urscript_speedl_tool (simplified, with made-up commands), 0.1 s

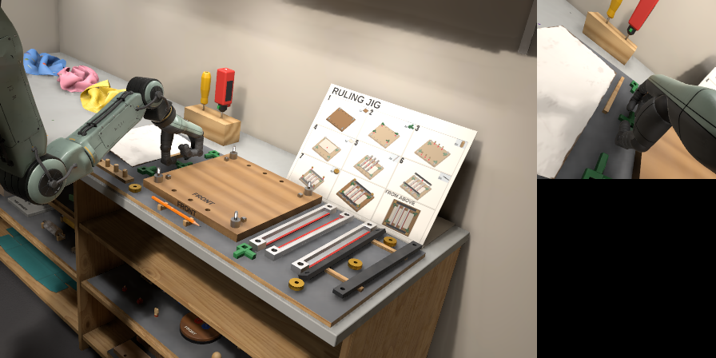R -168 624 1388, 4 100 4, 69 -6 73, 13, tips 22 33 129, 23 79 130, 8 52 90, -13 49 80. Base. Camera 1406, 5 42 91, 99 -12 0

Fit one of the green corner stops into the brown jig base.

speedl(in_tool([0.002, -0.003, 0.029, 0.00, 0.00, 0.00]), a=5)
rq_move(233)
set_thumb([0.000, 0.000, 0.000])
set_index([0.007, -0.016, 0.000])
set_middle([0.000, 0.000, 0.000])
set_ring([0.000, 0.000, 0.000])
set_base([0.000, 0.000, 0.00])
